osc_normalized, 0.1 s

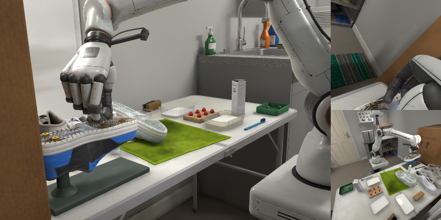R 451 410 859, -2 2 -100, -60 80 3, 3, tips 25 48 155, 26 81 157, 9 64 89, -14 61 80, -31 60 72. Base. Camera -164 844 1072, 66 -71 -24, -73 -68 -3

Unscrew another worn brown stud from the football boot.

[0.001, -0.006, 0.009, -0.010, 0.005, -0.237, 0.91, -0.001, -0.013, 0.000, -0.006, 0.011, -0.001, 0.000, 0.000, 0.000, 0.000, 0.000, 0.000, 0.000, 0.000, 0.000, 0.000, 0.000, 0.000]
